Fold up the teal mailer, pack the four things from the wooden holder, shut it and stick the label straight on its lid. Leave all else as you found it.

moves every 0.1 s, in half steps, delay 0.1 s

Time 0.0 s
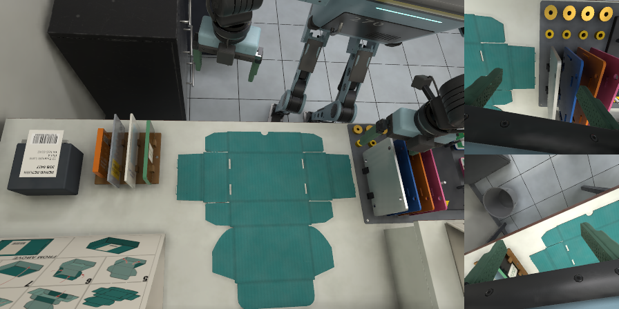C571 R510636344500600500598500483110e489588419 L608646307500600500599500484110e682603321

hold
L500492500
L500482500
L500474500
L500472500
L500480500
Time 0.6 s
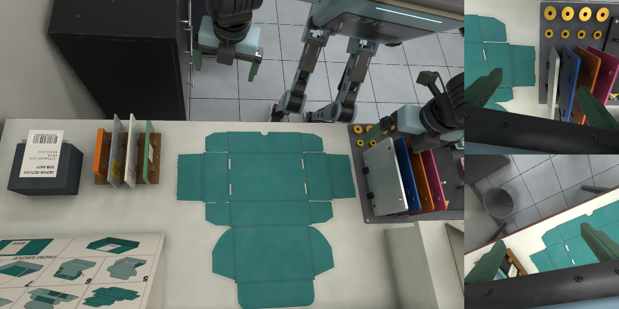C571 R510636344500600500598500483110e489588419 L608642307500600500599500484110e682602322

hold
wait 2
B500499500
B500496501
B499491502
B498487502
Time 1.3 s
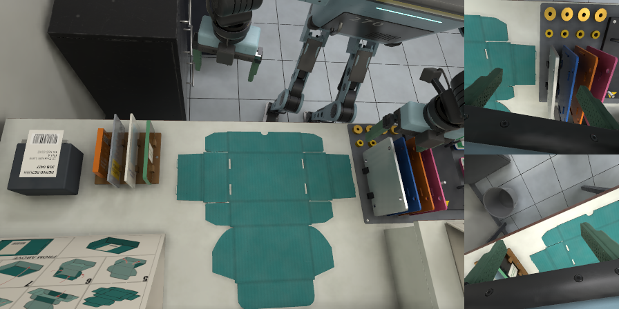C571 R510636344499600500599501483110e489588419 L608640308500600500599500484110e681601322

B498483503
B498479503
B498475504
B498472505
B498470505
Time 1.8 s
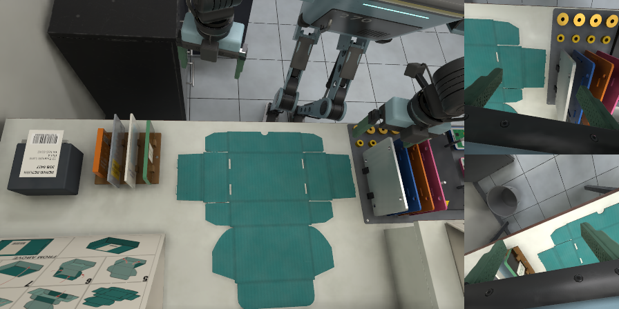C571 R501636346499600500599501484110e479588420 L599640310500600500599500485110e673601326

B497467505
B497465506
B497464507
B497464507
L500500500 B496464506
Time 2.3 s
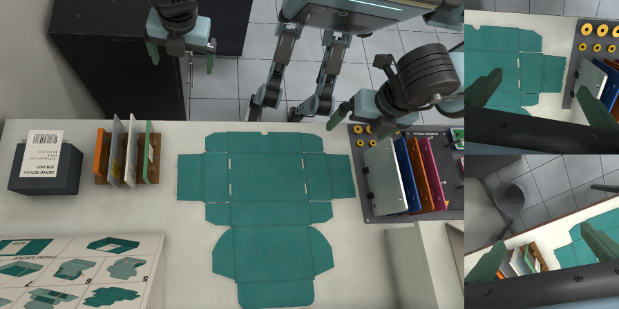C571 R485636347500600500599500486110e461588421 L584640314500600500599500488110e657601331

B496463506
B497463506
B497465506
B497467506
B497469506
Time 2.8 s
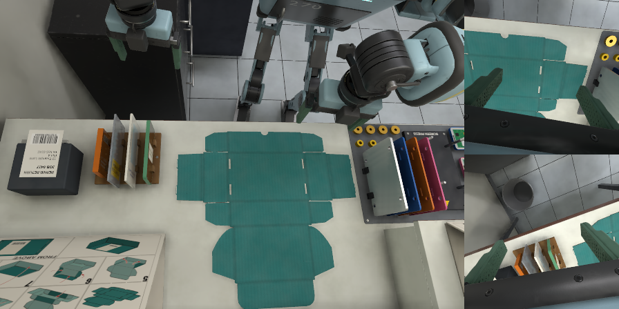C571 R467636349500600500599500489110e442588422 L567640318500600500599500490110e640601337

B498471505
B498474504
B498478504
B498482503
B499485502
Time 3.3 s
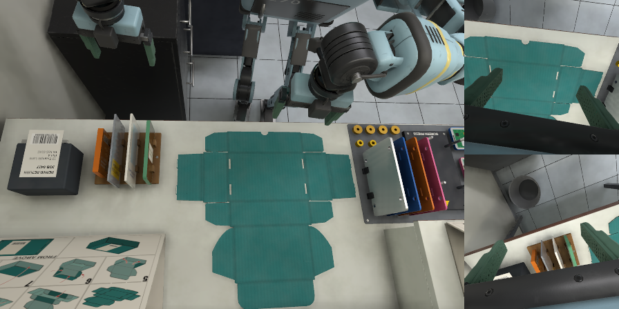C571 R454636349500600500600500490110e427588422 L554640320500600500600500492110e627601341

B499489502
B499494501
hold
hold
hold
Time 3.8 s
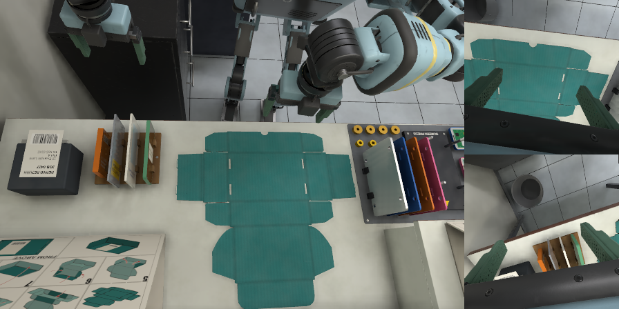C571 R449636350500600500600500491110e422588422 L550640321500600500600500492110e622601342

hold
hold
hold
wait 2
R498500500
R494500501498504500500
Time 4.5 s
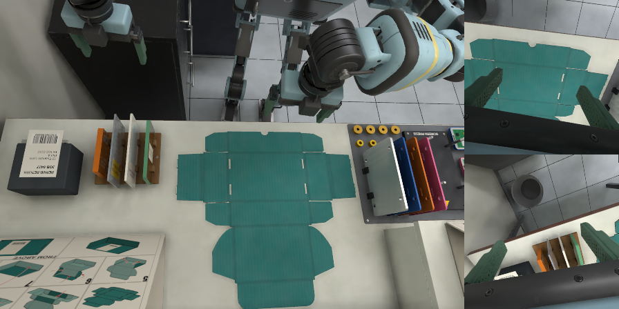C571 R450636350500600500600500491110e423588422 L550640321500600500600500492110e622601342

R490500503498506500500
R488498503498506500500
R484498503496508500500e497504514
R482498504496510500500e496504518
R479498506496512498500e494510518
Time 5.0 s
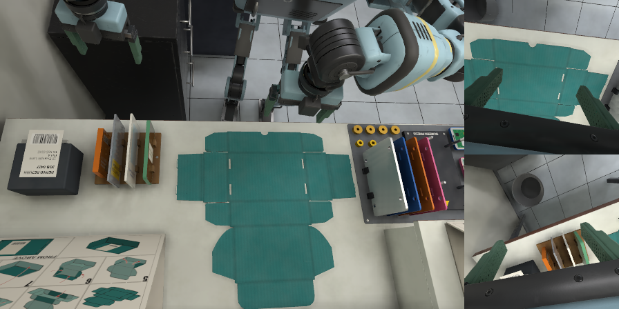C571 R447636350500600498599500486110e422590425 L550640321500600500600500492110e622601342

R477500506496514498500e494510520
R475502506494516497500e494512522
R475502506494516497500e492518521
R473504506494516495500e490524521
R473506506494518495500e492522521
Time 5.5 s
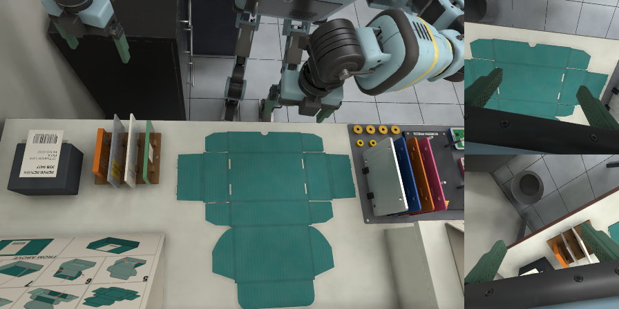C571 R440636352502600493596496472110e420594430 L550640321500600500600500492110e622601342

R475508506494518495500e492526521
R478510504493518493500e490534519
R480512502493518493500e490536517
R482514498495518494500e493532511
R484516497495518492500e493534507
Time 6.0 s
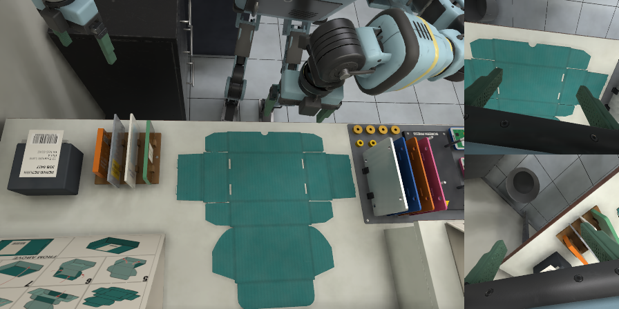C571 R433638354506599486589489456110e417602436 L550640321500600500600500492110e622600342

R489516493495518492500e493536507
R493516489493516491500e494538499
R497518486495514492500e494540495
R502516480495512492500e495538488
R508516477495512492500e493538483
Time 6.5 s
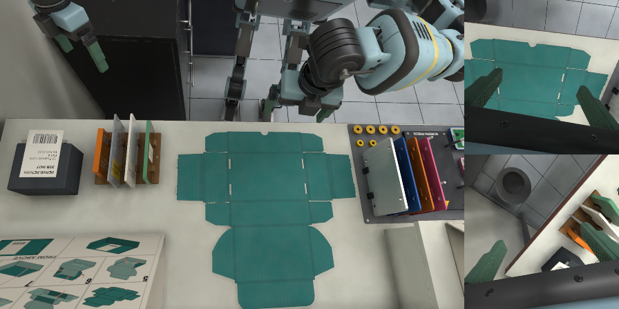C571 R430643352511597479580479443110e415612436 L550640321500600500600500492110e622601342

R512514473495512494500
R517512469495510494500e496534474
R521508466495508494500e501528468 Le500500502
R525504462494506495500e501522464
R530500458494504495500e501518462
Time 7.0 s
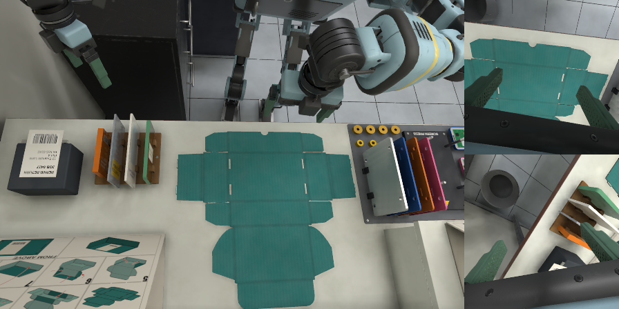C571 R433647344516595473571470437110e415622430 L550640321500600500600500492110e622600342

R534500457496502496500e504514454
R545498450496496496500e509516441
R562502439496486496500e514516427
R580506433498478496500e522510414
R592502432500472496500e528500406
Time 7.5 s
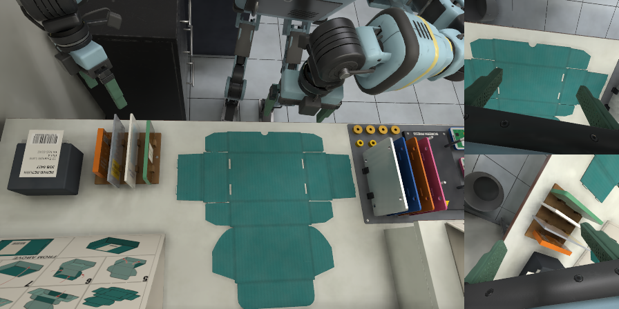C571 R445647330521593470572465440110e417627415 L550640321500600500600500492110e622600342

R596498436500468498500e534496409
R595496444500468502500e538488415
R593492450500468504500e541484421
R590488456499470506500e545476426
R588486461499472508500e546472434
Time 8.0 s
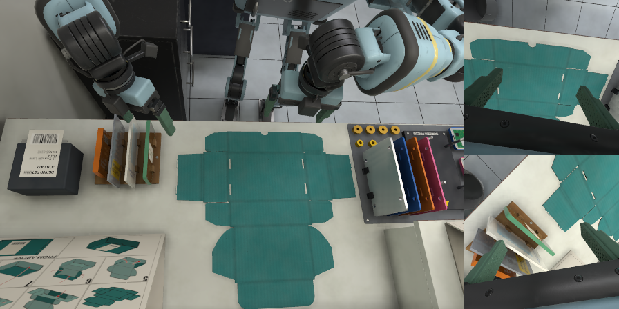C571 R471647313529593478586465463110e427625390 L550640321500600500600500492110e622601342

R581484467497474512500e547466440
R573482472497476512500e549464444
R568482476497478512500e546462454
R562484479497482514500e546464460
R556482483497484514500e545462464
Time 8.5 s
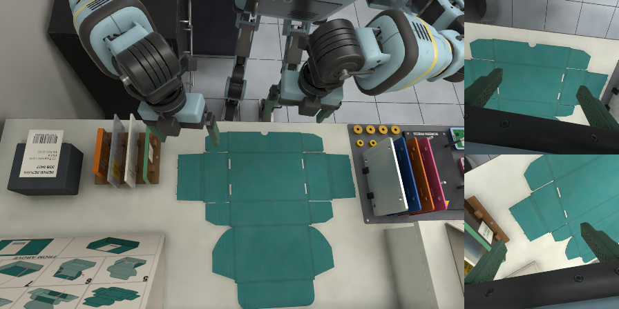C571 R493643304524596484595473486110e440615373 L550640321500600500600500492110e622601342

R547484486497484514500e540468473
R541484490497486512500e536468479
R535488491497488512500e534474481
R531488493497490510500e532476483
R525490492497492508500e525480488
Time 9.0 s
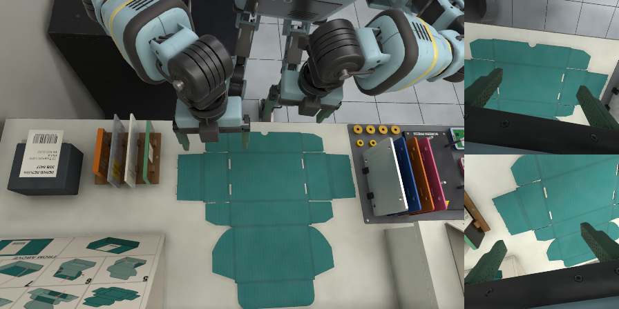C571 R506638300514598484599485500110e452606366 L550640321500600500600500492110e622601342

R519492494497494506500e519480494
R514494497497496506500
R508494499
hold
hold
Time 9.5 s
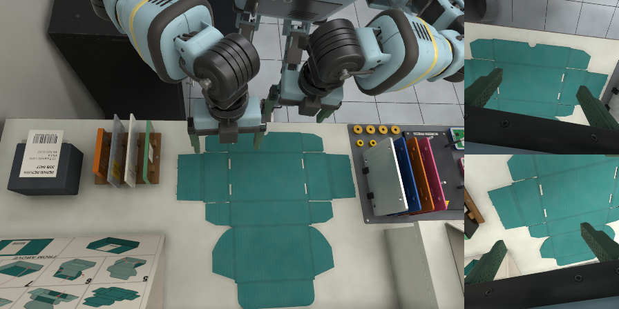C571 R511636299510598483599491506110e457602363 L550640321500600500600500492110e622601342

hold
R501522490500500502500 L523500494498510500488
R502546480500500504500 L547502486494522501467
R506570472499500506500 L572504478492532503500
R511584471499500506500 L586504475490540503460e590508508
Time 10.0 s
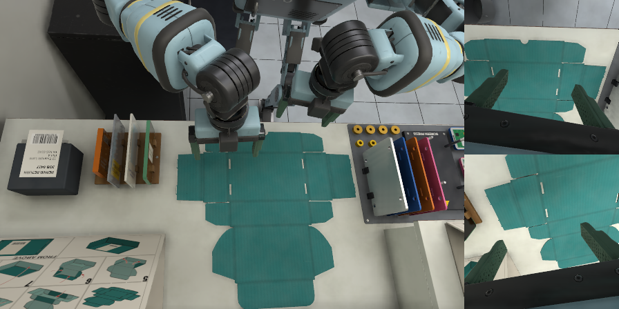C571 R511643296508598483600493506110e458604362 L557640319499600497598500481088e627602342

R512594475499500506500 L593508474488542503500
R516592481497502508500 L591516474488542501467
R515578489497502506500e515528489 L577540475490542501500
R513556493498500504500 L556564479490542501471
R506528497 L529584486488544503500
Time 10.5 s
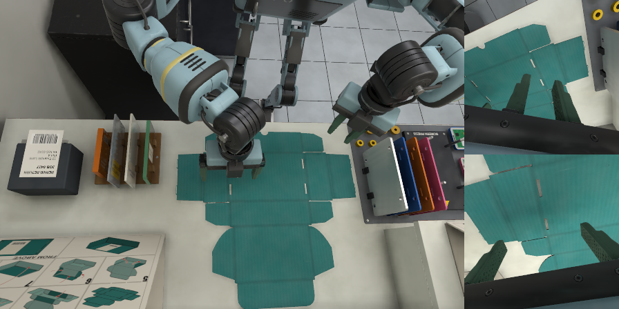C571 R515666290501598482600500505110e463614358 L580647312494599488583498444026e652608345

R502508500 L505590492488542503481e531546509
L494576495492534501500
R498500500 L494556497494526501500
L498532500496514502500
L500510500
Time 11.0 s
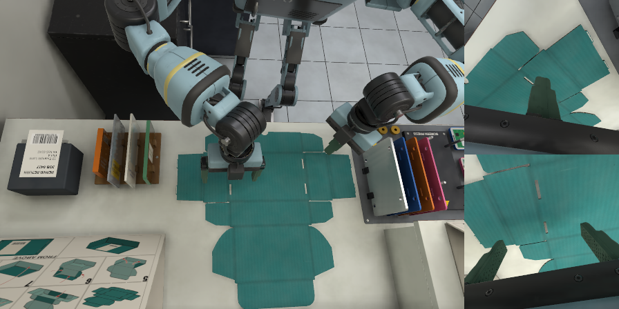C571 R515669290501598481600500505110e464616357 L582667311487598482561494421000e660619348

hold
hold
hold
R529512488 L493502511496504498500
R558526479502500500500 L484504527492510497500
R568532476 L478506542488514497500
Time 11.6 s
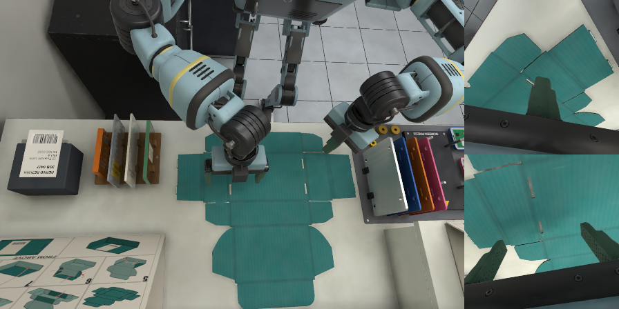C571 R519671289501598482600500505110e466616356 L580667312487597480558491419000e660620348

R562532475 L474506550484518497500
R548532482500500500500 L469506556482520496500
R529532488 L469508556482520496500e481496492
R513528493e516508497 L469508556482520496500e477492490
R502522500 L467506555484518497500
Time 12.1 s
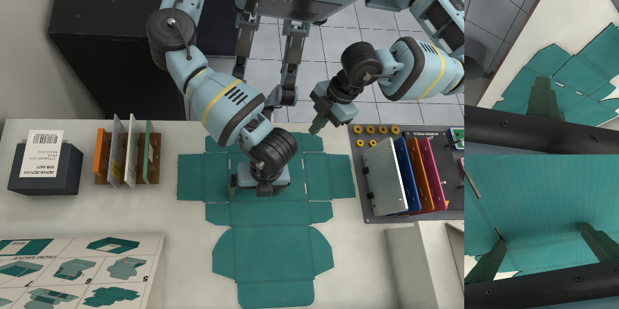C571 R532680284500599483600500505110e482622351 L572670327486594468543476413000e658620346

R495516508502500500500 L467506555484518497500
R490516517506500503500 L469510554482520494500
R485516529508500503500 L469510552482520494500
R481516538510500503500 L467510553484520497500
R478516542512498503500 L468520547484520497500
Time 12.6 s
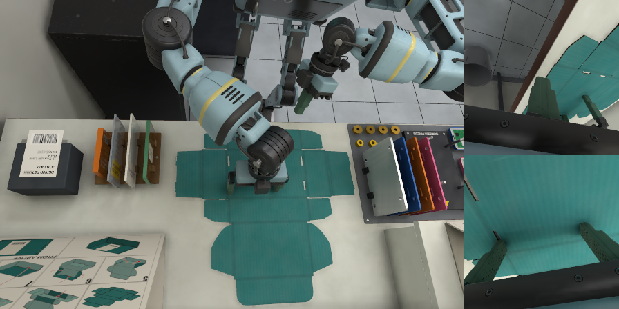C571 R531680287501599485600499504110e480622352 L564672342482588455525460412000e648620343

R478516540512498503500 L469534535482520496500
R480516540512500503500 L473548516482520494500e457520492
R480516540512500503500 L480554498484518495500e474522496
R483516535512500503500 L487546491486514497500e486522499
R486516527510500503500 L491536491490512499500e496516500
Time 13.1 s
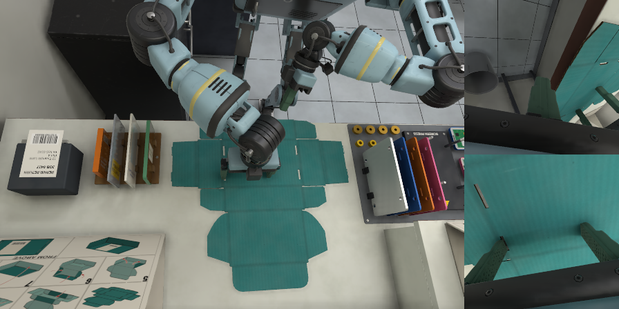C571 R527680296501600493600499504110e472622354 L557683347477581446507446416000e636625340

L495520494e500508500
R493516509 L498506498498502500500e500504500
hold
hold
R493514511
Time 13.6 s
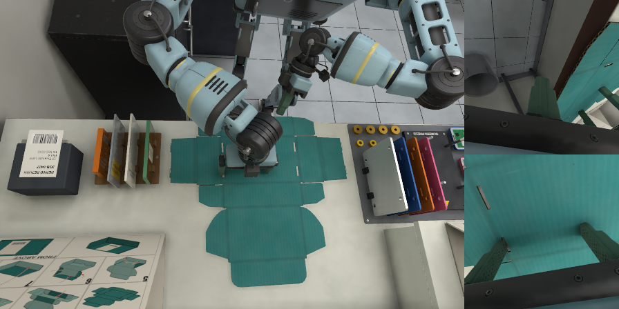C571 R526680299501600496600499504110e471622354 L556686346475578443504442418000e635627340

R490514517
R488512519502500502500
R488512517
hold
R495512508504500502500
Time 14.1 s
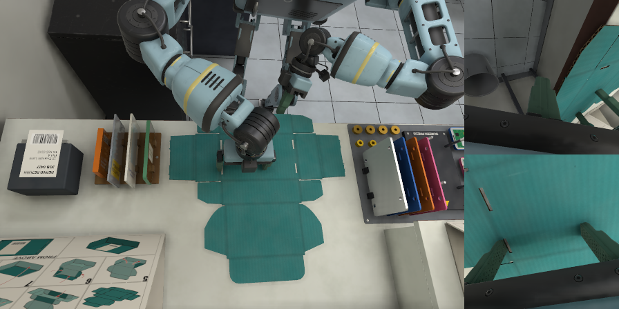C571 R524680301501600495600499504110e468622355 L556686346475578443504442418000e635627340

hold
hold
L497498490
R495514506 L496494480502498500500
L497480484504498500500
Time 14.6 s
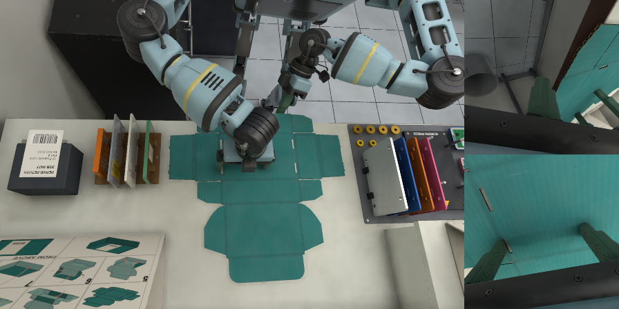C571 R524680302501600496600499503110e468622355 L555686345475579444504443418000e635627340

L499466490508498501500
L499458488510500501500
L500454478512500501500
L499452464514500501500
L500456454516500501500
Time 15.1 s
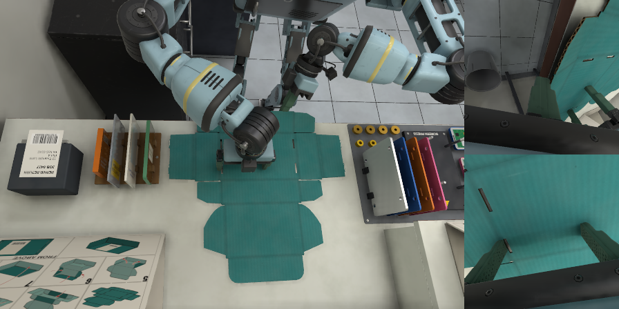C571 R524680301501600496600499503110e468622356 L556676342475584452504451413000e640621341

R497514506 L501468448516498501500
L501480446516498501500e522486506
L501490446518500502500e516490505
L503500446518500502500
L502510450516498501500
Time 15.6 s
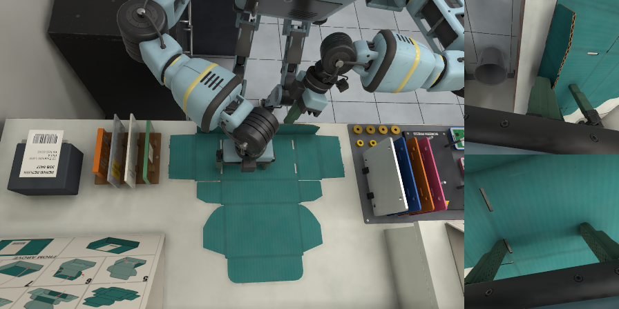C571 R524680301501600496600499503110e468622355 L556669329474591467505467406000e646616343

L502518454512498501500
L503524460506500501500
L503528468
L502526474
L502526478
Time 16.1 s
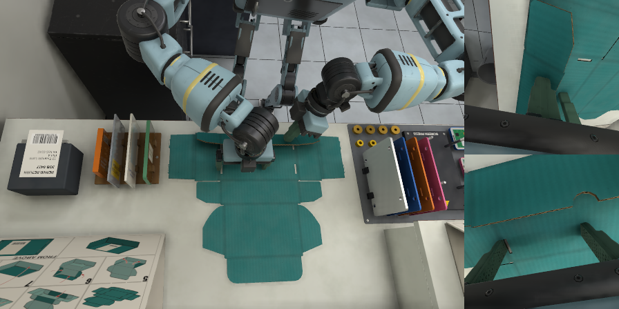C571 R524680302501600496600499503110e468622356 L556673320473593474505475403000e647619343

hold
L503520490
L503502506500498498500
L508482527500498498522
L524478552e523482508
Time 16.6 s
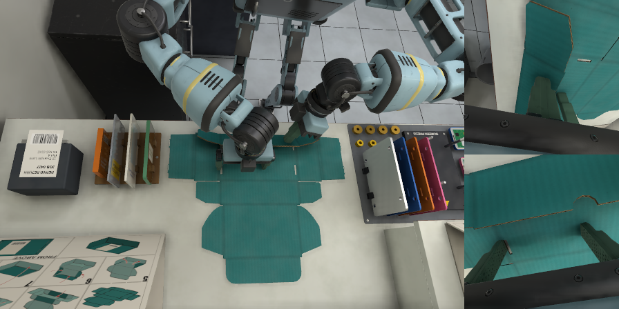C571 R524680302501600496600499503110e468622356 L556672321473593474505474404000e647620343

L539484564500500500540e539484513
Re500500500 L550502567500500498526e547494518
L555518565502500496533e546502520
L551538559503496488500e523506510
L542550546502494480512
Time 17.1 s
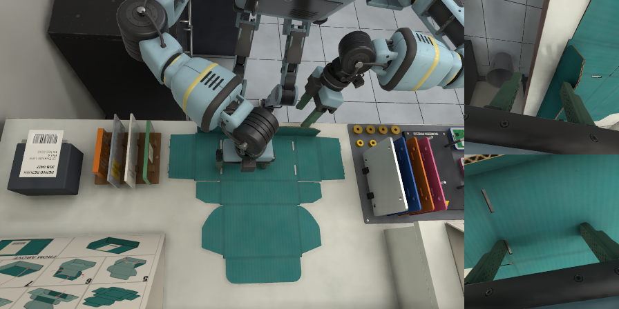C571 R524680302501600497600499503110e468621356 L568672338475593473505474404065e658617347

L527530514501496484500
L514502481
L503492464
L495490461
L485490461
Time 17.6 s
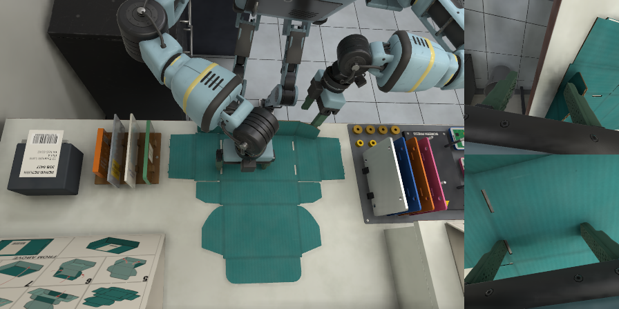C571 R524680302501600497600499503110e468621355 L573676337484595474506474403070e658618347

L475490462498500500496
L467492467
L460494474500500500483
L462496481
L465500489500500502485e469494491
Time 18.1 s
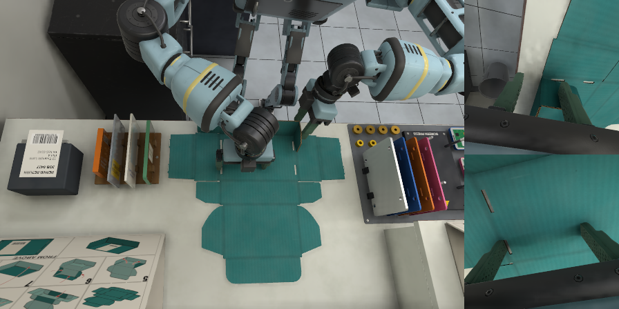C571 R524680302501600497600499503110e468621355 L565674329485595474505474403052e651617344

L470500495
L474502500500500500484
L476504502
L482504504500500500486
L486502505
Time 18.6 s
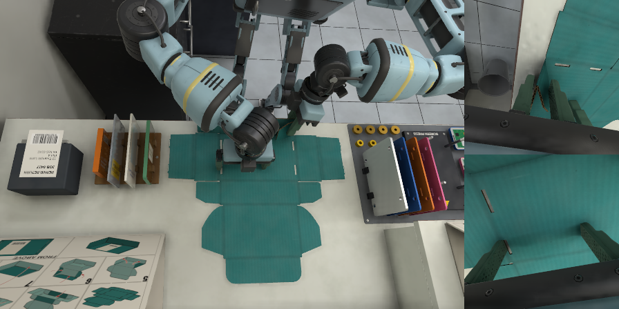C571 R524680302501600497600499503110e468621356 L558674328484595474506474404017e643616342

L492502505
L494502503
hold
hold
L498502500500502500494
L498500500500502500495
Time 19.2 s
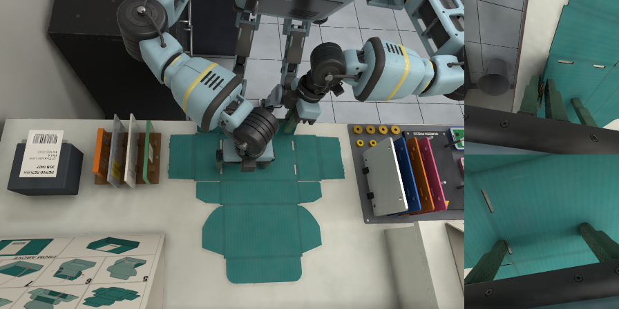C571 R524680302501600497600499503110e468621356 L556674329485595473506474404011e641617341

L498502500502502500495
hold
hold
hold
R498490500500500502480 L498500502
R492468497498500500460
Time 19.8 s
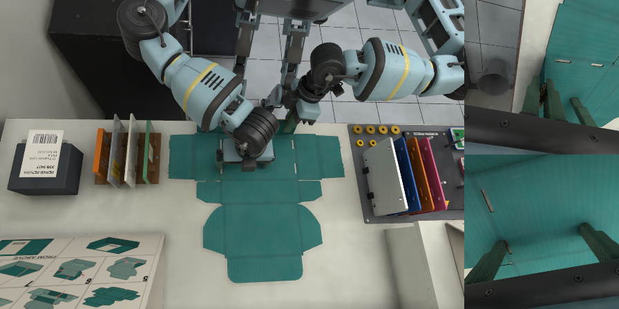C571 R524680302501600497600499504110e468621356 L556674329485595473506474404007e641616341

R463460489497500492460 L500500502
R432470478495498486460
R416480473494496481460
R416480473494496479460e439502535
R418480471494498479460e447502534
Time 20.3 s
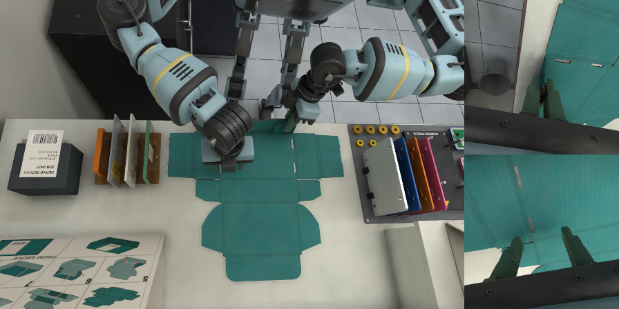C571 R511673298510599493599490505050e457620361 L556674329484595474505474404007e641616341

R420484469492498479464e455508530 L500500500500500502500
R433510464494498479500e472522522 L502498500499500508500
R451534460494498481500e491530507 L504496498499500516500
R479548466495498486500e504532498 L506496499500500518500
R500542476495498490500 L506496501501500516500
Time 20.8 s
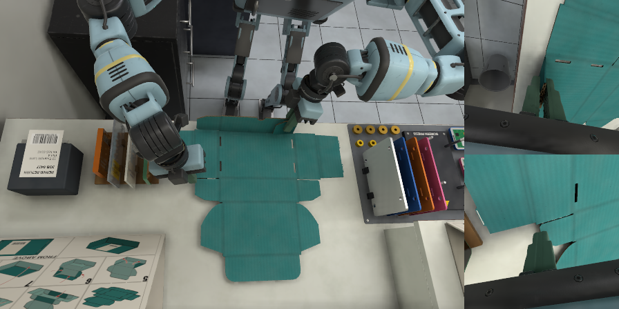C571 R491673289530595487595471509000e448624367 L556673329479594473507474404007e645618342

R517524487497498494500 L504498500499500512500
R526506496498500496500 L500500500500500504500
R534492503501500492500 L498502500501500494500
R538482503501498488500 L494504499501500486500
R542474504501498494500 L490504499501500484500
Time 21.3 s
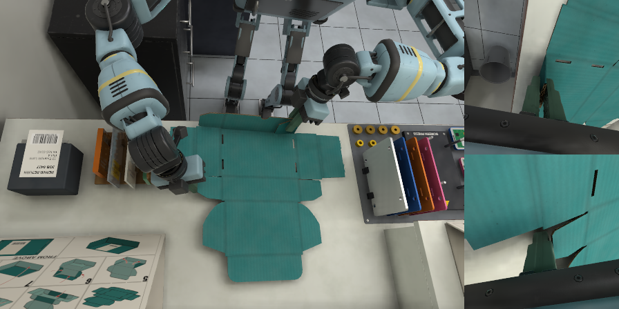C571 R495678286537592486593464510000e450628366 L557673329474593473508474404007e648619343

R542468504500500504500 L492504499499500484500
R542468504499502514500
R542474504498504520500
R544486504498504522500e530466481 L500502498
R544498504498504522500e534472481
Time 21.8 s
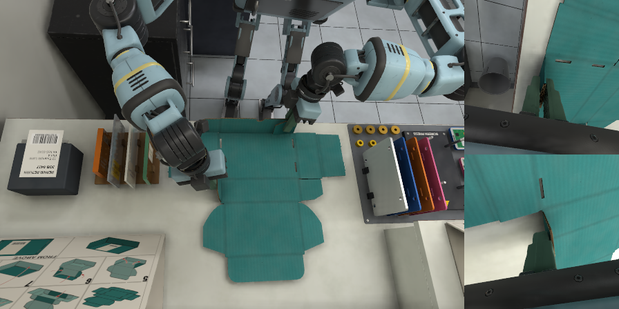C571 R507671286531594485595470510000e455624362 L556674329483595473506474404007e642617342

R542510504498504520500
R540518501500502518500
R534526501500502518500
R528528500499504516500
R518532502499502514500
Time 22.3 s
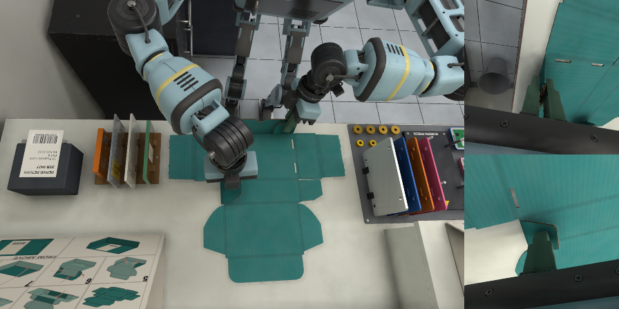C571 R519675287510598484599491507000e467620356 L556674329483595473506474404007e642617341

R512532501499502510500
R506520501
hold
hold
R498488500500498496500
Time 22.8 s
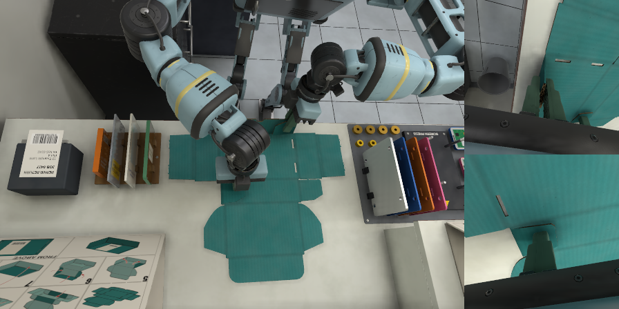C571 R521679287504598483600497505000e470621355 L556674329484595473506474404007e642617341

R492466499501496492500
R478450496501496492500
R466446501501494492510e471474512
R452446522496476498500
R446448547492454505517
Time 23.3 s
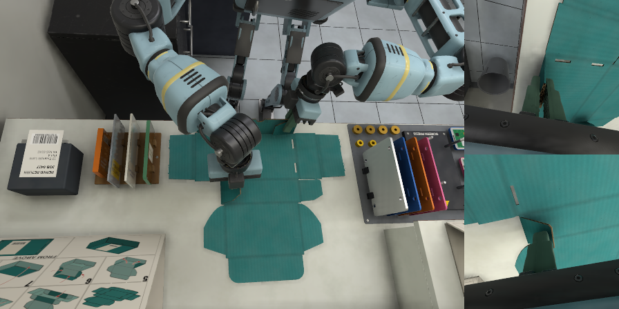C571 R516669287510598483599491509002e465617357 L556674329484595473506474404007e642617341

R450462570491444509500
R461478583491442511510
R470492592489442511500e427494558
R478500596489442509509e432494560
R481502599491444509500
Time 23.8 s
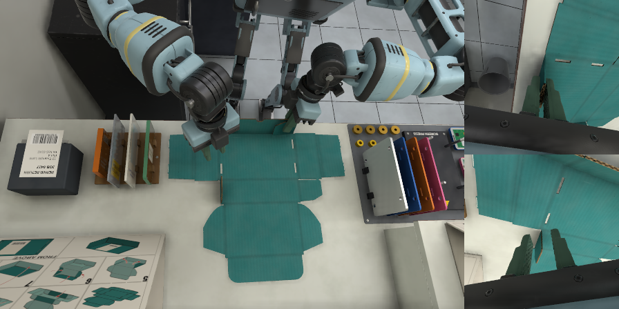C571 R505660306512597479583502556029e444614371 L556674329483595473506474404007e642617341

R481504599491444509510
R481506599491442509500
R484510597491442511509
R487528585491442511500
R494552570491442509509
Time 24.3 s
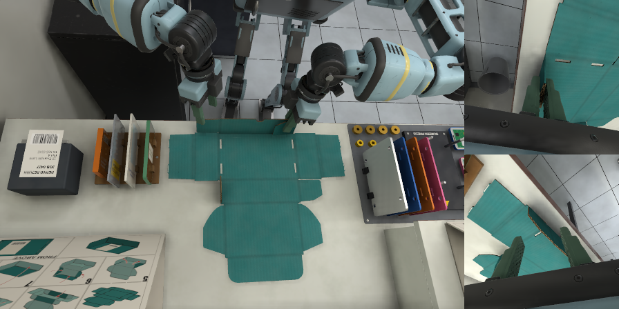C571 R500661333515596476541516590057e428615388 L556674329483595473506474404007e642617341

R502578542491442509500e483528529
R507584513489448507500e495526510
R501552490494468503500e502520500
R492512477498488502504e502504496
R491492469
